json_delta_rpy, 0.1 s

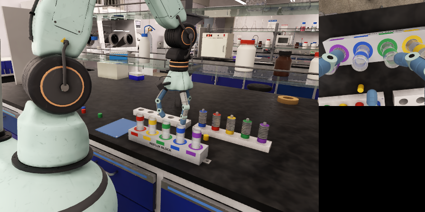R 310 -110 955, 0 0 -100, 61 79 1, 78, tips 0 -53 146, 39 22 147, -38 22 147. Base. Camera -284 -437 1205, 79 53 -31, 56 -83 2

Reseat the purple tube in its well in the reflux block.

{"arm": {"position": {"x": 0.0, "y": -16.1, "z": 0.0}, "rotation": {"roll": 0.2, "pitch": 0.0, "yaw": 1.1}, "grip": 0.42, "thumb": {"thumb_x": 0.0, "thumb_y": 3.6, "thumb_z": 0.0}, "index": {"index_x": -3.4, "index_y": -1.7, "index_z": 0.0}, "middle": {"middle_x": 3.0, "middle_y": -1.7, "middle_z": 0.0}}}
